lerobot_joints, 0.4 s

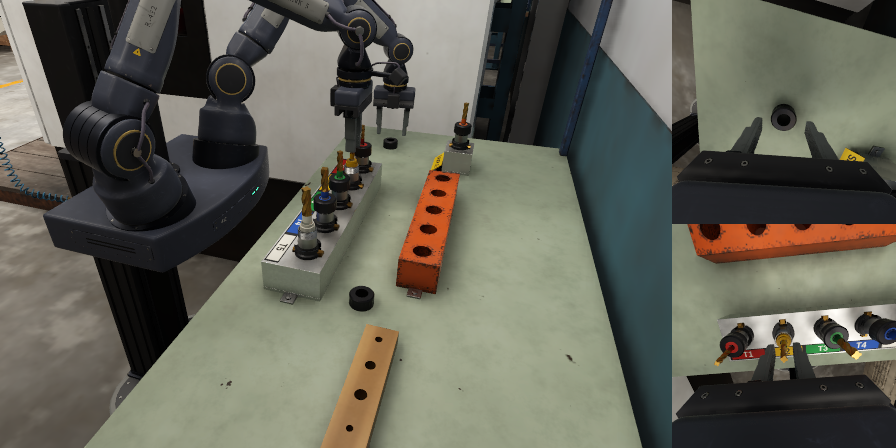R joints -74 54 -49 87 22 66 23, 402 88 1009, 0 -1 -100, 1 -100 1, 25. L joints 30 27 -7 94 -18 48 73, 405 478 902, -1 0 -100, 99 14 -1, 61. Torso joints 529. Base. Camera 648 -771 1369, -26 81 -53, 95 32 1
{"right_j1.pos": -73.6, "right_j2.pos": 53.5, "right_j3.pos": -48.7, "right_j4.pos": 87.0, "right_j5.pos": 22.4, "right_j6.pos": 66.4, "right_j7.pos": 23.1, "right_grip.pos": 22, "left_j1.pos": 30.0, "left_j2.pos": 27.4, "left_j3.pos": -6.9, "left_j4.pos": 94.1, "left_j5.pos": -17.8, "left_j6.pos": 48.2, "left_j7.pos": 73.0, "left_grip.pos": 56, "t1.pos": 528.7, "forward.pos": 0.0, "left.pos": 0.0, "turn_left.pos": 0.0}

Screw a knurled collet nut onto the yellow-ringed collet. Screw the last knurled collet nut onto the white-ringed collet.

{"right_j1.pos": -70.8, "right_j2.pos": 45.5, "right_j3.pos": -48.2, "right_j4.pos": 84.8, "right_j5.pos": 15.0, "right_j6.pos": 72.5, "right_j7.pos": 10.7, "right_grip.pos": 55, "left_j1.pos": 29.9, "left_j2.pos": 27.4, "left_j3.pos": -6.9, "left_j4.pos": 94.1, "left_j5.pos": -17.8, "left_j6.pos": 48.2, "left_j7.pos": 73.0, "left_grip.pos": 56, "t1.pos": 528.7, "forward.pos": 0.0, "left.pos": 0.0, "turn_left.pos": 0.0}
